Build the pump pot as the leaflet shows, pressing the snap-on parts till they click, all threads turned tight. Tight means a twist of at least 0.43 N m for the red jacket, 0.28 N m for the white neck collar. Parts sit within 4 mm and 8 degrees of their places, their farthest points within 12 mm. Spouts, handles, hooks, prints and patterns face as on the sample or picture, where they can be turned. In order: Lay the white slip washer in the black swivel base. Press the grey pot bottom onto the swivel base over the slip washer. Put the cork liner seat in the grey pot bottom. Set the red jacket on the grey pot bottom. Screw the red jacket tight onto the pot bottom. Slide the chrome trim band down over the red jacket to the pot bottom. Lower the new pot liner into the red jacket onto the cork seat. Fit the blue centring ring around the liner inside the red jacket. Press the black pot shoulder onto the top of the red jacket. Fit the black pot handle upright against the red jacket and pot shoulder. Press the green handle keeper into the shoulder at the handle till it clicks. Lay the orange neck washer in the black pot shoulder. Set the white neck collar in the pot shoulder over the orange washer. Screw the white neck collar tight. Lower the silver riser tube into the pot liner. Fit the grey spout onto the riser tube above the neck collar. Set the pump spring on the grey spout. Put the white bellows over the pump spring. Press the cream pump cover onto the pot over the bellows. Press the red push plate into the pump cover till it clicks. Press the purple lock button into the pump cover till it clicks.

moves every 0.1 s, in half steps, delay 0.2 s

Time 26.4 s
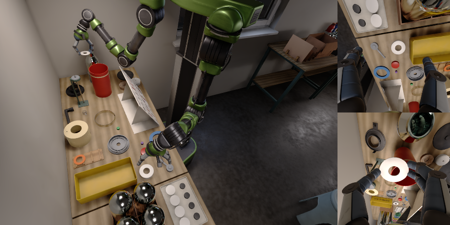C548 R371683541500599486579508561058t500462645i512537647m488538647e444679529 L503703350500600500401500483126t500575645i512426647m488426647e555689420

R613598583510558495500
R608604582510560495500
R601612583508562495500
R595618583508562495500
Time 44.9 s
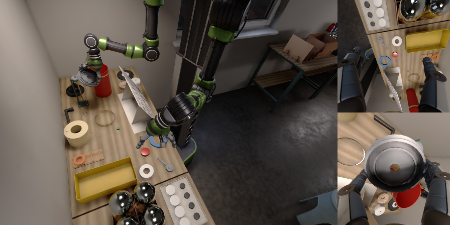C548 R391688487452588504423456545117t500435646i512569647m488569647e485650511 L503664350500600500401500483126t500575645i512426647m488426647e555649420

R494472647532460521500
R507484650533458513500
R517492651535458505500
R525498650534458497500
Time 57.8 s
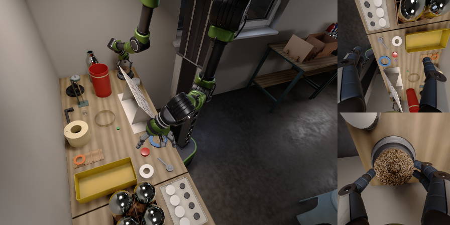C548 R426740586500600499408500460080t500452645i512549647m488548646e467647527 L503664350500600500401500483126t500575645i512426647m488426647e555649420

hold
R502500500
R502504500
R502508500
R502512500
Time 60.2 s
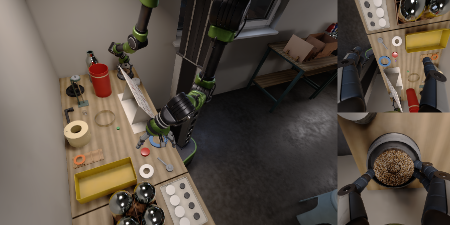C548 R426748587500600500410500457083t500450645i512550647m488549646e463646530 L503664350500600500401500483126t500575645i512426647m488426647e555649420

R502454500t500498500
R504456500i500499500
R502468500t500499500
hold
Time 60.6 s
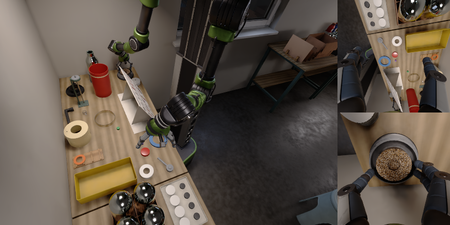C548 R426743587500600500410500457086t500448645i512552647m488551646e466647528 L503664350500600500401500483126t500575645i512426647m488426647e555649420

hold
R502498502
hold
hold
R489472491498490500500t500492500i500508500m500508500
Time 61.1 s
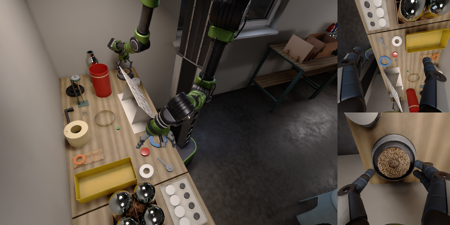C548 R426740587500600500410500457086t500448645i512551647m488551646e467647526 L503664350500600500401500483126t500575645i512426647m488426647e555649420

R474442478496478500500t500484500i500516500m500516500
R458410466492468501500t500477499i500524499m500524499
R452390457492460499500t500474494i500527494m500527494
R449380451490456501500
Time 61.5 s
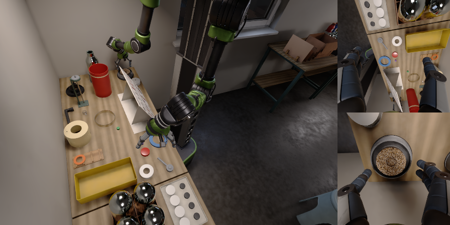C548 R423735585500600499413500451106t500438645i512561647m488561647e468648525 L503664350500600500401500483126t500575645i512426647m488426647e555649420

R449376447490454501500i500510495m500510495
R450376443490454503500
R450380437492454503500
R450390422494450503500
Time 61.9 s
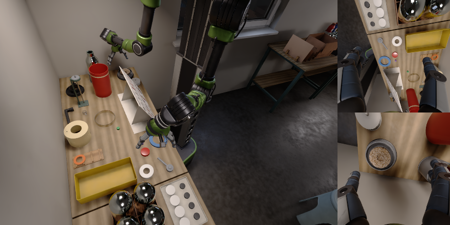C548 R416718578501600495425497434126t500416640i512583642m488583642e471649520 L503664350500600500401500483126t500575645i512426647m488426647e555649420

R447404409496448502500
R447426393498446502500
R448448378502446504500
R449466370504446504500
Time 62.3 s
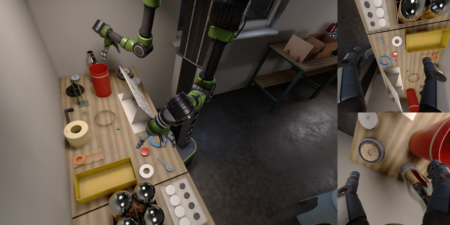C548 R406698564501600492449494414126t500415640i512584641m488584641e473649516 L503664350500600500401500483126t500575645i512426647m488426647e555649420

R451478366504444504500
R457490372506444503500
R462502383507446505500
R473512406505454506500
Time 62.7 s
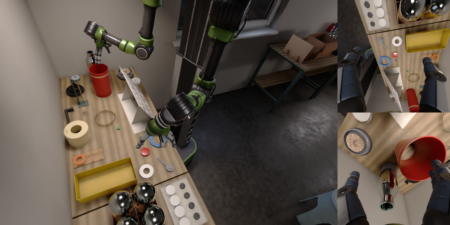C548 R398692546502600495475496403126t500415640i512584641m488584641e475650513 L503664350500600500401500483126t500575645i512426647m488426647e555649420

R481518430504464504500
R490514459502476504500
R496508480
hold
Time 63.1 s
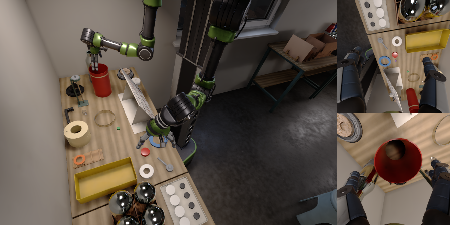C548 R392694528501600500504500400126t500415640i512584641m488584641e478650511 L503664350500600500401500483126t500575645i512426647m488426647e555649420

hold
hold
R500518502
R500536502
R500546502
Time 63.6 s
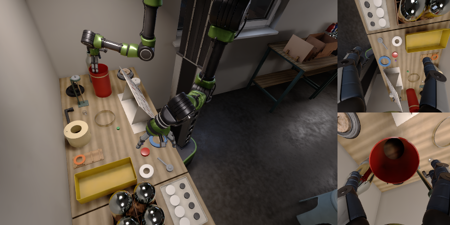C548 R392695526500600500508500400126t500415640i512584641m488584641e479650511 L503664350500600500401500483126t500575645i512426647m488426647e555649420

R500546502
R502540502
R502534502500500500500
R502522502
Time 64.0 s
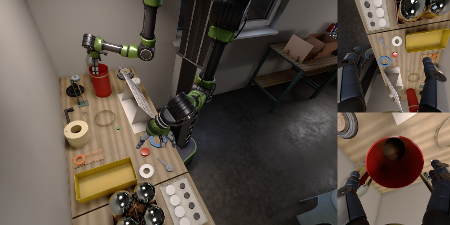C548 R391701526500600500507500400126t500415640i512584641m488584641e479650511 L503664350500600500401500483126t500575645i512426647m488426647e555649420

hold
hold
hold
hold
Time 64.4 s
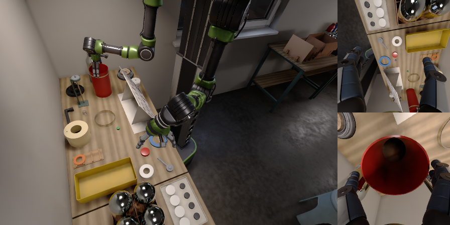C548 R392706526500600500507500400126t500415640i512584641m488584641e479650511 L503664350500600500401500483126t500575645i512426647m488426647e555649420

Rt500504502i500494503m500495503
hold
Rt500503502i500495503
Rt500502502i500497503m500496503
Ri500497502m500496502
Rt500503502i500495503m500495503
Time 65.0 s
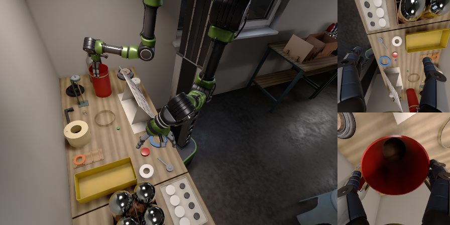C548 R391706526500600500507500400126t500418641i512579643m488580643e479650511 L503664350500600500401500483126t500575645i512426647m488426647e555649420

Rt500505503i500497501m500494502
Rt500505503
Rt500505502m500495501
Rt500508503i500492503m500495502
